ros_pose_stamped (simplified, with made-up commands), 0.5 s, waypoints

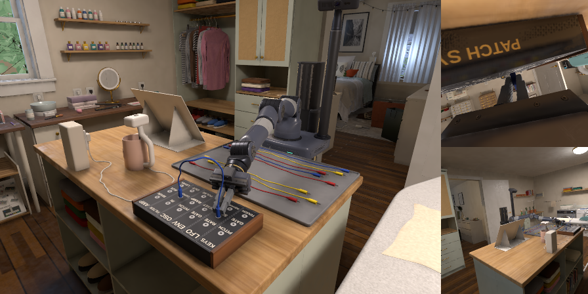R 915 271 65, 86 32 -40, -34 94 2, 11. Base. Camera 1377 697 470, -69 -63 -34, -67 74 -1
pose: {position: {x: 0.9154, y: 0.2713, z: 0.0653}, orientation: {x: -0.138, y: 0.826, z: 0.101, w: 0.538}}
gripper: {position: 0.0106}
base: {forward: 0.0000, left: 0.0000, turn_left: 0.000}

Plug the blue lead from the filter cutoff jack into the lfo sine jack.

pose: {position: {x: 0.9151, y: 0.2710, z: 0.0648}, orientation: {x: -0.138, y: 0.826, z: 0.101, w: 0.537}}
gripper: {position: 0.0226}
base: {forward: 0.0001, left: 0.0000, turn_left: 0.000}
